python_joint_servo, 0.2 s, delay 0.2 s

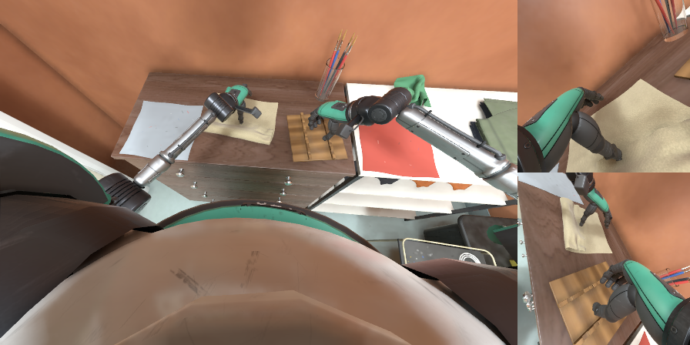R joints 38 56 -58 112 57 -49 4, 441 -136 241, 1 0 -100, 70 71 1, 40, tips 15 19 124, 21 75 125, 4 74 125, -13 75 122, -27 77 109. L joints 16 24 -31 93 1 -45 34, 556 140 187, 29 -4 -96, -95 11 -29, 96, tips 15 12 123, 21 -106 124, 4 -106 125, -13 -107 121, -28 -104 102. Torso joints 355. Base. Head 9 66. Camera 72 9 719, 38 6 -92, 15 -99 0
right.servo_j([0.668, 0.974, -1.007, 1.948, 0.989, -0.859, 0.071])
right.gripper.move(0.040)
right.move_thumb(0.015, 0.019, 0.124)
right.move_index(0.021, 0.075, 0.125)
right.move_middle(0.004, 0.074, 0.125)
right.move_ring(-0.013, 0.075, 0.122)
right.move_little(-0.027, 0.077, 0.109)
left.servo_j([0.280, 0.418, -0.549, 1.627, 0.012, -0.784, 0.601])
left.gripper.move(0.096)
left.move_thumb(0.015, 0.012, 0.123)
left.move_index(0.021, -0.106, 0.124)
left.move_middle(0.004, -0.106, 0.125)
left.move_ring(-0.013, -0.107, 0.121)
left.move_little(-0.028, -0.104, 0.102)
torso.move(0.355)
base.move(0.000, 0.000, 0.000)
head.move(0.150, 1.148)

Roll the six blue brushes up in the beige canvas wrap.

left.servo_j([0.280, 0.397, -0.555, 1.630, -0.011, -0.797, 0.608])
left.move_little(-0.028, -0.105, 0.102)
head.move(0.147, 1.147)
